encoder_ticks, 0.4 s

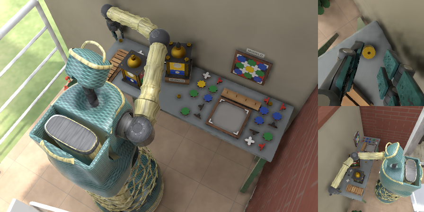R joints 101 -14 74 67 -79 -82 -142, 707 372 65, 9 -10 -99, 65 -74 14, 34. Torso joints 617. Base. Camera -401 -694 1678, 40 29 -87, 49 -87 -6
3196,1883,2890,2814,1150,1113,435,34,617,0,0,2048

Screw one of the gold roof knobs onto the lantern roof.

3193,1883,2886,2815,1148,1119,436,34,617,0,0,2048
